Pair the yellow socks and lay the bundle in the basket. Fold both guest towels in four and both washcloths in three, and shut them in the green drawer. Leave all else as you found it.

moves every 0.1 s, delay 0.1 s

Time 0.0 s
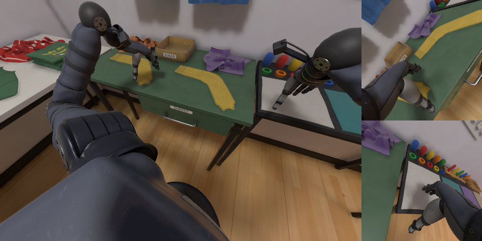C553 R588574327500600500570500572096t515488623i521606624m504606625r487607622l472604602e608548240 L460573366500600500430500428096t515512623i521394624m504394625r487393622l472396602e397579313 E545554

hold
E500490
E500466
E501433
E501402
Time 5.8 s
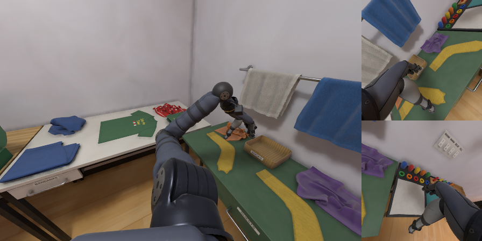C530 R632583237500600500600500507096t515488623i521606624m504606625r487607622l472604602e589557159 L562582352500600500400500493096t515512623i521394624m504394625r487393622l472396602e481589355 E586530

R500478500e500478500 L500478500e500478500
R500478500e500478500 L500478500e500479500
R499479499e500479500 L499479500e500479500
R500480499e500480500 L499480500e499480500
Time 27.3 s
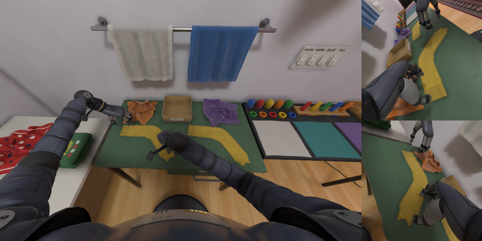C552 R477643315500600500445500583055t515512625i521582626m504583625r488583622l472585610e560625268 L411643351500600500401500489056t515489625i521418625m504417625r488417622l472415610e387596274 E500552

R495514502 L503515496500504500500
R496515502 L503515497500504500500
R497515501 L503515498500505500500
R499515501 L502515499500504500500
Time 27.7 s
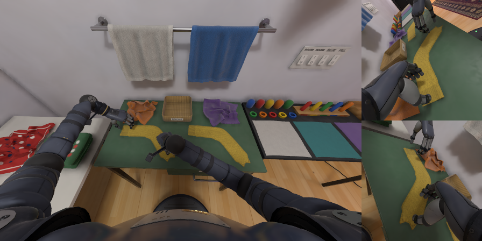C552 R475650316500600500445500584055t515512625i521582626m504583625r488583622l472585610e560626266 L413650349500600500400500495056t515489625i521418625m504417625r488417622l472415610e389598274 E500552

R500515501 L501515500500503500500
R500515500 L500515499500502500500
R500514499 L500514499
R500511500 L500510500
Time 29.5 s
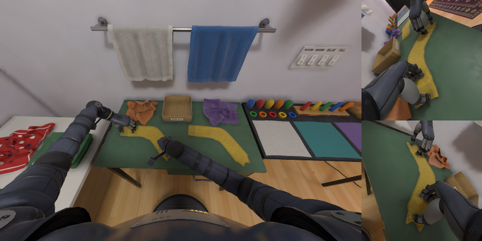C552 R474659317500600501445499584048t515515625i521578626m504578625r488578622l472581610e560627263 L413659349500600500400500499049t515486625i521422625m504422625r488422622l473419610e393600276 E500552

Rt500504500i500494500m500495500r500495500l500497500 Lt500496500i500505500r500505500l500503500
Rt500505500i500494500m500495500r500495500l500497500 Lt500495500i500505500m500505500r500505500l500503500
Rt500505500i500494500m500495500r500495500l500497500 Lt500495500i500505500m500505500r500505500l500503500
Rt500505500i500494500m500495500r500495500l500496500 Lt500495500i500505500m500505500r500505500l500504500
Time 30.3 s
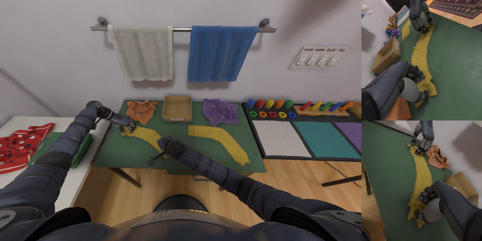C552 R474659317499600501445499583026t515525625i521566626m504567626r488565622l472572610e560627263 L413659349500600500400500499029t514476625i521432626m504433625r488435622l472428610e393600276 E500552

Rt500506500i500491499m500494500r500495500l500495500 Lt501493500i500507500m500505500r500505500l500505500
Rt500506500i500491499m500494500r500495500l500495500 Lt500494500i500507500m500506500r500505500l500505500
Rt500506499i500492499m500494499r500494500l500494500 Lt500494500i500509499m500506500r500505500l500506500
Rt500506499i500491499m500494499r500494500l500494500 Lt500494500i500505499m500506500r500505500l500506500
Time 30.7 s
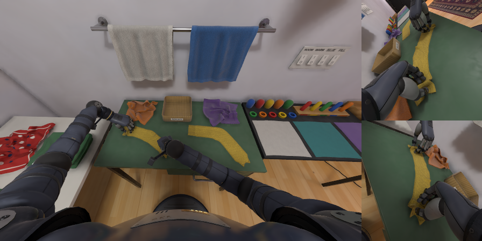C552 R474659317499600501445499583012t515532625i521559626m504561626r488559622l472565610e560627263 L413659349500600500400500499017t515469625i521436627m504439626r488441622l472434610e392600276 E500552

Rt500506500m500494500r500494500l500494500 Lt500494500m500506500r500505500l500506500
Ri500497499m500495500r500494500l501494500 Lt500493500m500506500r500506500l500506500
Rt500505500m500495500r500494500l501494500 Lt500493499m500506499r500506500l500506500
Rt500507499m500494499r500495499l500494500 Lt500493499m500507499r500506500l501506500
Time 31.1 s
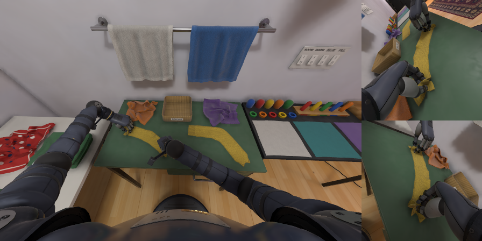C552 R474659317500600501445499584003t515537625i522554626m504556626r488551622l472558610e560627263 L413659349500600500400500499006t515463625i521439626m504445626r488448622l472442610e393600276 E500552

Rt500508499m500494499l500494499 Lt500492499m500502499l501506500
Rm500499499l500494499 Ll500506499
Rt500505499i499497499m500498499 Lt500495499i500503499m500503499r500499499l500502499
Rt501516494i499490496m500494497 Lt502485494i499510497m500507497
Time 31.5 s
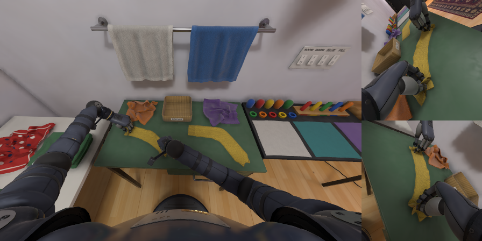C552 R474659317500600501445499583000t515541625i522556626m504554626r487547621l472550609e560627263 L413659349500600500400500499002t515459625i521439626m504445626r487452622l472450609e393600276 E500552

Rt503528487i498483493m500490496 Lt503473487i499516494m501511495
Rt504536480i498478490m501487494 Lt505464480i499520492m501513494
hold
Lt504466481
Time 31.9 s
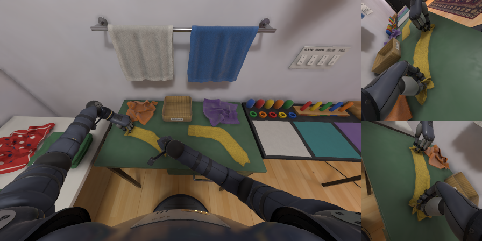C552 R474659317500600501445499583000t515543625i521556626m504554626r488547621l472549609e560627263 L413659349500600500400500499000t516456624i523442625m504445626r487451621l472449609e393600276 E500552

Rt505533481 Li496518492
hold
hold
Li498519492
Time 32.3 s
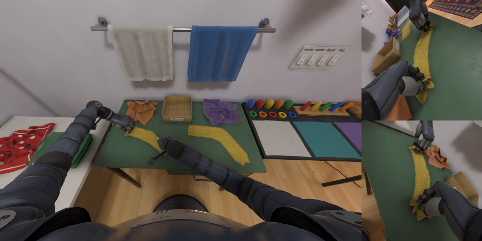C552 R474659317500600501445499583000t514544624i522555626m504554626r488547621l472549609e560627263 L413659349500600500400500499000t516456624i522442625m504446626r487451621l472449609e392600276 E500552

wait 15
R500502500 L499501500
R500500500 L499499500
R499496501 L499496500
R498491502 L499491500
R497486503e497495509 L500486500
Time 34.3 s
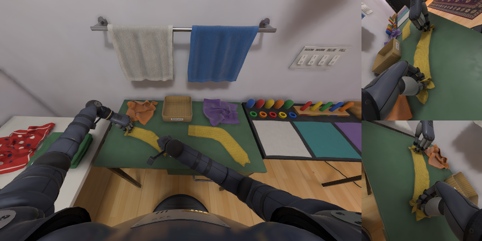C552 R474657317500600500445500584000t514544624i522555626m504554626r488547621l472549609e559627264 L413657349500600500400500499000t516456624i522442625m504446626r487451621l472449609e392600275 E500552

R497483504t505532482 L501483500
R497481504 L502481500
R497479505 L504478500
R497476505 L506476500
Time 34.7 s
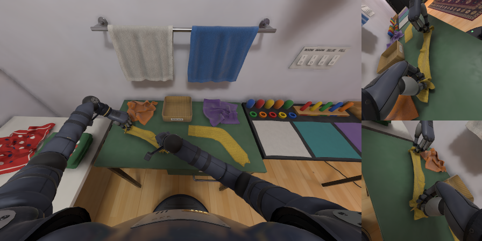C552 R473650318500600500445500584000t514544624i522555626m504554626r488547621l472549609e558625267 L414650349500600500400500499000t516456624i522442625m504446626r487451621l472449609e390599275 E500552

R498475504 L507475500
R500476503 L509476500
R501477502 L511477500
R504479501 L513479500
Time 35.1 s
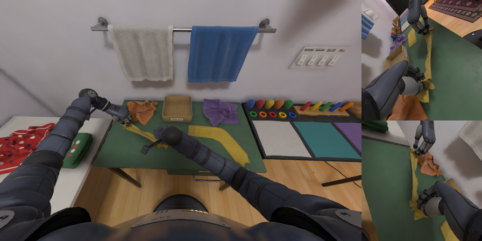C552 R472640320500600500445500584000t514544624i522555626m504554626r488547621l472549609e555623272 L418640349500600500400500499000t516456624i522442625m504446626r487451621l472449609e389597275 E500552

R509481500 L516481500500501500500
R516483500500501500500 L521483500
R522483499e515497505 L526483500500501500500
R528484499500501500500e527491511 L529484499
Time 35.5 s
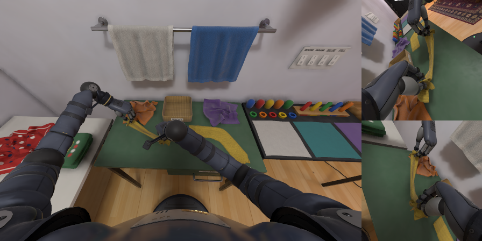C552 R477631320500600500446500584000t514544624i522555626m504554626r488547621l472549609e556622274 L426631349500600500400500500000t516456624i522442625m504446626r487451621l472449609e389596277 E500552

R532485499e537485516 L531485499500501499500
R534487499500501500500e539484512 L533487500
R534489499e534489503 L534489500500501500500
R533492498499501500500 L533492500
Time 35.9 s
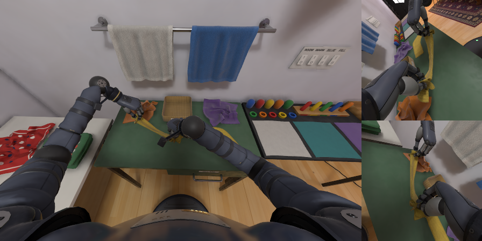C552 R492625320500600501447499585000t514544624i522555626m504554626r488547621l472549609e570616279 L439625349500600500400500501000t516456624i522442625m504446626r487451621l472449609e393596280 E500552

R532495498 L532495500500501500500
R530498499 L531497500
R528500500500501499500 L529499500
R528500500 L529500500500501499500
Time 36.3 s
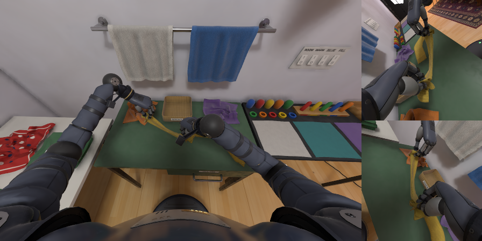C552 R505623319500600500448500585000t514544624i522555626m504554626r488547621l472549609e583614276 L454623349500600500400500503000t516456624i522442625m504446626r487451621l472449609e399597285 E500552

R526500500 L527500500
R515500499 L516500501
L505500500500500500500
R499500500 L499500500
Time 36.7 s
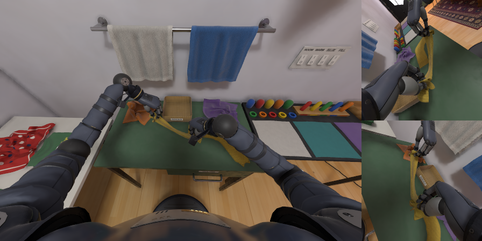C552 R514623319500600500448500586000t514544624i522555626m504554626r488547621l472549609e592612271 L463623349500600500400500504000t516456624i522442625m504446626r487451621l472449609e404599288 E500552

hold
hold
hold
R501500500
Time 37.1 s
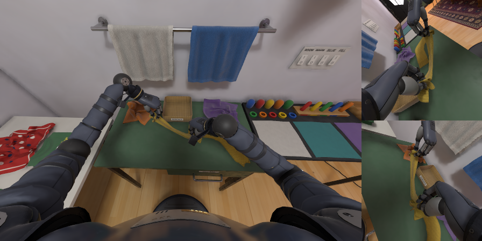C552 R514623319500600500448500586000t514544624i522555626m504554626r488547621l472549609e592612271 L463623349500600500400500504000t516456624i522442625m504446626r487451621l472449609e405599288 E500552

R501500500
hold
hold
hold
R512500500500501501500 L513500500
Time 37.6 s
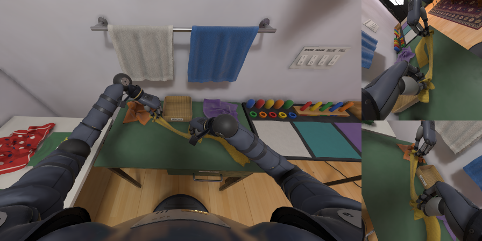C552 R514623319500600500448500586000t514544624i522555626m504554626r488547621l472549609e593612271 L463623349500600500400500504000t516456624i522442625m504446626r487451621l472449609e405599288 E500552

R524500500 L526500501500501500500
R530500501 L531500502
R530501502500501500500 L531500502
R528501502 L530500502
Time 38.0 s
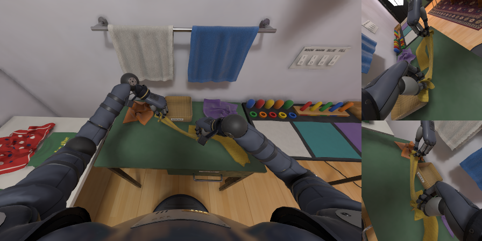C552 R523623320500600500449500586000t514544624i522555626m504554626r488547621l472549609e600610266 L471623350500600500400500505000t516456624i522442625m504446626r487451621l472449609e410599291 E500552

R527500502 L529500503500501500500
R528500502 L529501503
R529501502500501500500 L530501503
R529502502 L531501503501501500500
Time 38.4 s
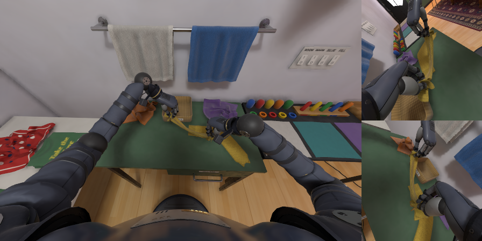C552 R535623321500600500450500586000t514544624i522555626m504554626r488547621l472549609e611604259 L485623351500600499400500506000t516456624i522442625m504446626r487451621l472449609e419599295 E500552

R528502503 L531501504
R528501503500501500500 L530501504
R529501503 L530501504
R529502504500501499500 L530502504500501500500
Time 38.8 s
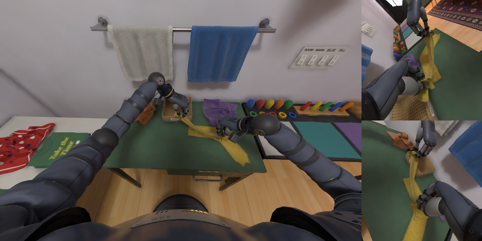C552 R548624322500600500451500587000t514544624i522555626m504554626r488547621l472549609e620596251 L498624353500600500400500507000t516456624i522442625m504446626r487451621l472449609e429597298 E500552

R529503504 L531502504
R530503504500501500500 L531502505
R530503504 L530503505
R528503504 L529503505501501500500
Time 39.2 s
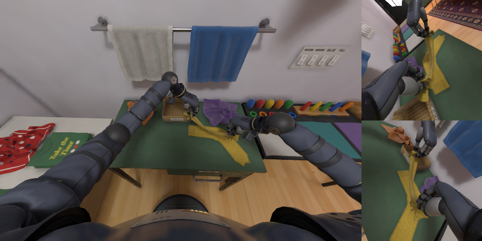C552 R563625324500600500452500588000t514544624i522555626m504554626r488547621l472549609e628584243 L514625355500600499400500507000t516456624i522442625m504446626r487451621l472449609e443593302 E500552

R525503504500501500500 L527503505e520486507
R523503504 L524503504e516484508
R521503504 L521503504500501499500e515485506
R517503503 L519502503e514486505
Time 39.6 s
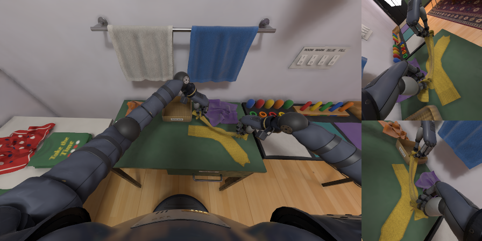C552 R573627326500600500453500588000t514544624i522555626m504554626r488547621l472549609e631578240 L524627358499600500400499508000t516456624i522442625m504446626r487451621l472449609e450589304 E500552

R514502502 L516502503e512487505
R512501502 L512502502e509489504
R509501501 L509501502e508492502
R506501501500501500500 L506500501e506494502
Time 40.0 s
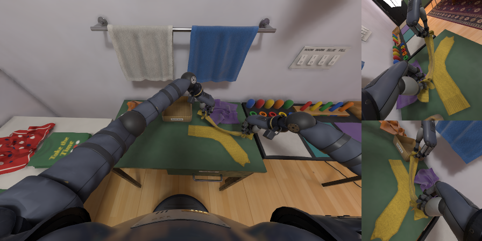C552 R580628327500600500453500588000t514544624i522555626m504554626r488547621l472549609e633574238 L532628359500600500400500509000t516456624i522442625m504446626r487451621l472449609e455583306 E500552

R504501500 L504500500e502496501
L501500501
R500500500
hold
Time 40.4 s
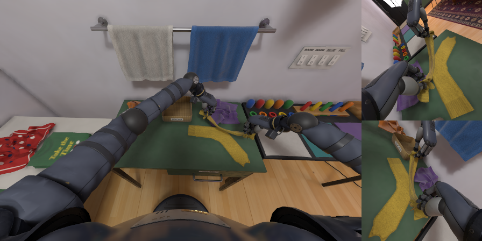C552 R582628327500600500454500589000t514544624i522555626m504554626r488547621l472549609e633572237 L534628359500600500400500509000t516456624i522442625m504446626r487451621l472449609e457581307 E500552

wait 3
R499499500
hold
R499500499
hold
hold
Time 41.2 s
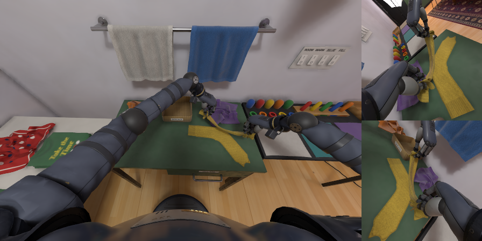C552 R582628327500600500454500589000t514544624i522555626m504554626r488547621l472549609e633572237 L534628359500600500400500509000t516456624i522442625m504446626r487451621l472449609e457581307 E500552

hold
R500502500 L500502499
R500505500 L500505499e499498502
R499510500 L500510500e500497502
R500513500 L499513501e501499501
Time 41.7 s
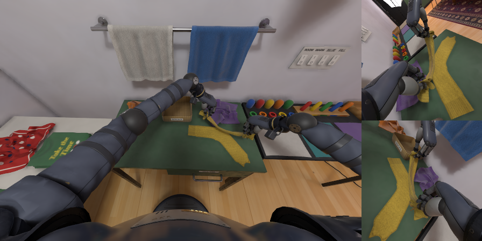C552 R582629327500600500454500589000t514544624i522555626m504554626r488547621l472549609e633573237 L534629359500600500400500509000t516456624i522442625m504446626r487451621l472449609e457580307 E500552

R500516500 L499517499e501501501
R499518499 L500518499e501501499
R499518498 L499518499e501502499
R499517499 L499517498e501501500
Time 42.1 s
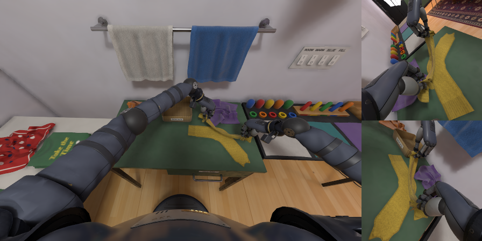C552 R581636327500600500454500589000t514544624i522555626m504554626r488547621l472549609e632578237 L534636359500600500400500509000t516456624i522442625m504446626r487451621l472449609e457580307 E500552

R498516497 L497516496e497502501
R495515493 L496515494e492503500
R493514490 L493514491e486504501
R492513489 L492514488e483507500
